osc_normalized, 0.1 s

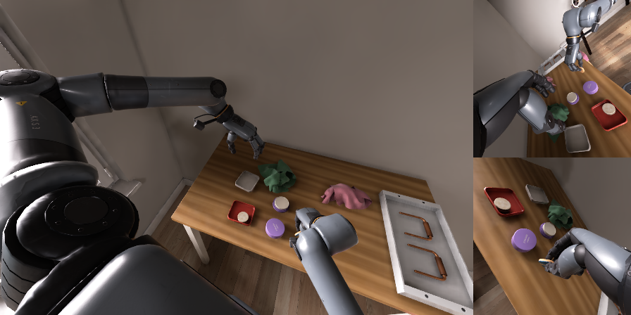R 437 -25 103, -4 -15 -99, 84 54 -11, 2, tips 17 38 124, 24 57 125, 6 56 125, -12 33 68. L 512 246 279, 4 -10 -99, -24 97 -10, 65, tips 16 -6 123, 27 -87 125, 6 -88 124, -13 -40 67. Camera 118 42 721, 59 35 -73, 52 -86 0

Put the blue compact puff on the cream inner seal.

[0.062, 0.053, -0.005, -0.063, 0.051, 0.126, 1.00, 0.000, 0.000, 0.000, 0.000, 0.000, 0.000, 0.000, 0.000, 0.000, 0.000, 0.000, 0.000, -0.014, 0.093, -0.081, 0.022, 0.019, 0.148, -0.37, 0.000, 0.000, 0.000, 0.000, 0.000, 0.000, 0.000, 0.000, 0.000, 0.000, 0.000, 0.000]
